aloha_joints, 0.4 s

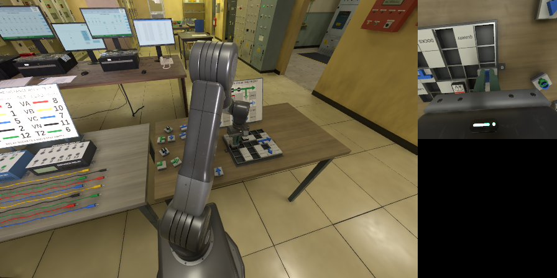R joints 35 41 86 0 53 147, 435 -341 879, 0 0 -100, 2 100 0, 9. Torso joints 422. Base. Head -16 43. Camera -89 -25 1469, 70 -20 -69, -28 -96 0
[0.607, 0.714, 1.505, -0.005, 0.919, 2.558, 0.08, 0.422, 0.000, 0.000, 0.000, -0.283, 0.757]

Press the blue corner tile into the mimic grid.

[0.605, 0.737, 1.519, -0.005, 0.882, 2.559, 0.00, 0.422, 0.000, 0.000, 0.000, -0.282, 0.756]
